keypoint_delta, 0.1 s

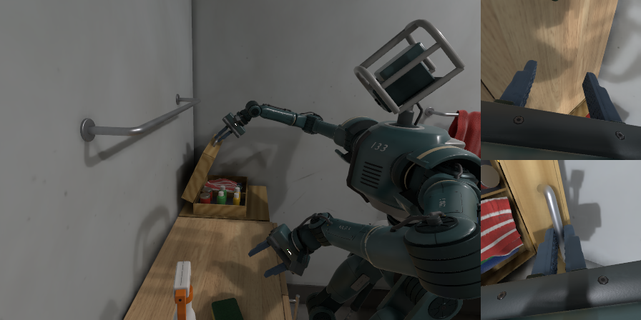R -91 290 1250, -74 67 2, -67 -74 3, 10. L 72 485 630, -66 69 29, -63 -72 28, 58. Base. Camera 585, 1 30 95, 100 -3 0

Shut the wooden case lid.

R518509499498498501504505501 L500500500 B500500500
